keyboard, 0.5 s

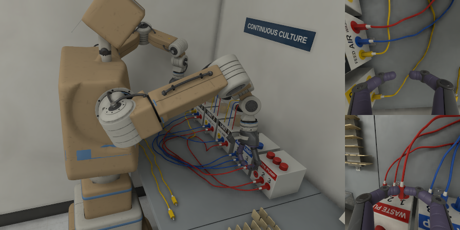R 310 560 706, 10 96 -26, -33 28 90, 5, tips 0 -12 129, 0 10 130. L 58 555 1222, 0 100 -1, -95 0 -32, 25, tips 0 21 130, 0 -20 131. Base. Camera 635, 3 46 89, 100 -7 0

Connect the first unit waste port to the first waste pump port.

R> d1 f1 s2 x5 L> d1 r1 s2
